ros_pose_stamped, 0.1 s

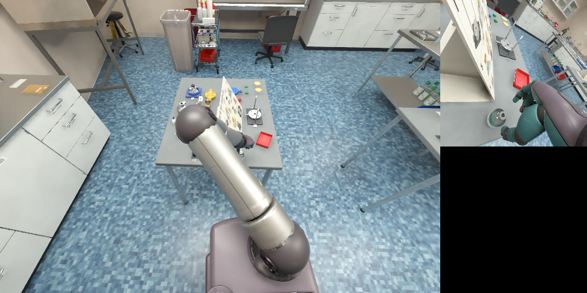R 570 7 971, 0 0 -100, 77 -64 0, 35, tips 15 12 124, 15 81 125, 6 44 74, -10 40 66, -21 39 60. Base. Camera 17 152 1748, 59 -2 -80, -4 -100 0
pose: {position: {x: 0.5699, y: 0.0069, z: 0.9713}, orientation: {x: 0.906, y: 0.423, z: 0.003, w: 0.000}}
gripper: {position: 0.0352}
thumb: {thumb_x: 0.0153, thumb_y: 0.0122, thumb_z: 0.1241}
index: {index_x: 0.0147, index_y: 0.0814, index_z: 0.1250}
middle: {middle_x: 0.0060, middle_y: 0.0435, middle_z: 0.0744}
ring: {ring_x: -0.0097, ring_y: 0.0402, ring_z: 0.0661}
little: {little_x: -0.0213, little_y: 0.0393, little_z: 0.0595}
base: {forward: 0.0000, left: 0.0000, turn_left: 0.000}

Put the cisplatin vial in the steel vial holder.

pose: {position: {x: 0.5703, y: 0.0069, z: 0.9657}, orientation: {x: 0.906, y: 0.423, z: 0.002, w: 0.001}}
gripper: {position: 0.0350}
thumb: {thumb_x: 0.0153, thumb_y: 0.0121, thumb_z: 0.1241}
index: {index_x: 0.0147, index_y: 0.0816, index_z: 0.1250}
middle: {middle_x: 0.0060, middle_y: 0.0435, middle_z: 0.0745}
ring: {ring_x: -0.0098, ring_y: 0.0402, ring_z: 0.0662}
little: {little_x: -0.0213, little_y: 0.0388, little_z: 0.0603}
